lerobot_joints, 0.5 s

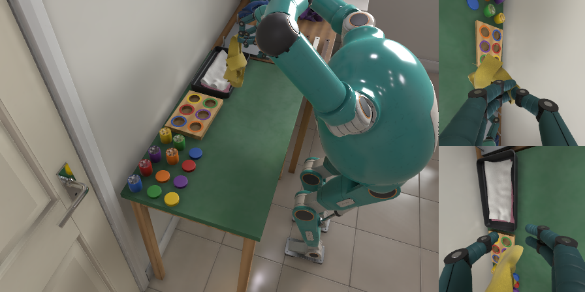R joints 106 68 -48 135 86 -103 -91, 434 -145 209, 41 1 -91, -91 -1 -41, 44, tips 0 -31 145, 12 30 147, -12 30 146. L joints 163 51 -91 121 -89 84 104, 446 2 345, 70 0 -71, 71 0 70, 0, tips 0 2 143, 12 -1 144, -12 -5 147. Torso joints 388. Base. Camera 181 1010 1009, 21 -62 -76, -94 -33 1
{"right_j1.pos": 105.8, "right_j2.pos": 67.6, "right_j3.pos": -48.0, "right_j4.pos": 135.5, "right_j5.pos": 85.7, "right_j6.pos": -103.4, "right_j7.pos": -90.8, "right_grip.pos": 35, "right_thumb_x.pos": 0.0, "right_thumb_y.pos": -30.9, "right_thumb_z.pos": 145.4, "right_index_x.pos": 11.5, "right_index_y.pos": 30.1, "right_index_z.pos": 146.7, "right_middle_x.pos": -11.5, "right_middle_y.pos": 30.3, "right_middle_z.pos": 146.4, "left_j1.pos": 162.8, "left_j2.pos": 50.8, "left_j3.pos": -90.8, "left_j4.pos": 121.0, "left_j5.pos": -88.9, "left_j6.pos": 83.5, "left_j7.pos": 103.8, "left_grip.pos": 0, "left_thumb_x.pos": 0.0, "left_thumb_y.pos": 2.0, "left_thumb_z.pos": 142.8, "left_index_x.pos": 11.5, "left_index_y.pos": -1.4, "left_index_z.pos": 144.3, "left_middle_x.pos": -11.5, "left_middle_y.pos": -5.3, "left_middle_z.pos": 146.8, "t1.pos": 387.7, "forward.pos": 0.0, "left.pos": 0.0, "turn_left.pos": 0.0}

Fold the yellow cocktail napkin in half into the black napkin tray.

{"right_j1.pos": 94.5, "right_j2.pos": 65.3, "right_j3.pos": -34.1, "right_j4.pos": 136.2, "right_j5.pos": 84.3, "right_j6.pos": -108.1, "right_j7.pos": -93.4, "right_grip.pos": 35, "right_thumb_x.pos": 0.0, "right_thumb_y.pos": -31.5, "right_thumb_z.pos": 145.3, "right_index_x.pos": 11.5, "right_index_y.pos": 30.9, "right_index_z.pos": 146.8, "right_middle_x.pos": -11.5, "right_middle_y.pos": 30.4, "right_middle_z.pos": 146.4, "left_j1.pos": 163.0, "left_j2.pos": 50.7, "left_j3.pos": -90.7, "left_j4.pos": 120.9, "left_j5.pos": -88.7, "left_j6.pos": 83.7, "left_j7.pos": 103.7, "left_grip.pos": 0, "left_thumb_x.pos": 0.0, "left_thumb_y.pos": -24.3, "left_thumb_z.pos": 124.5, "left_index_x.pos": 11.5, "left_index_y.pos": 19.0, "left_index_z.pos": 132.6, "left_middle_x.pos": -11.5, "left_middle_y.pos": 19.3, "left_middle_z.pos": 132.3, "t1.pos": 386.9, "forward.pos": 0.1, "left.pos": 0.0, "turn_left.pos": 0.0}
